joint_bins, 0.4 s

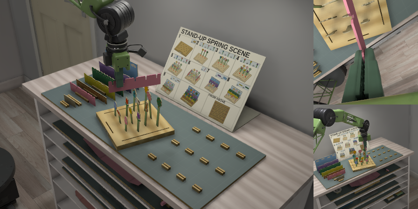R joints 9 48 72 0 60 -48, 1014 -153 209, 0 0 -100, 62 -78 0, 2. Torso joints 696. Base. Camera 1442 -1123 806, -25 81 -53, 95 30 1

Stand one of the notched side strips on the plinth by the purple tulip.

132 151 102 129 132 109 0 128 128 128 128
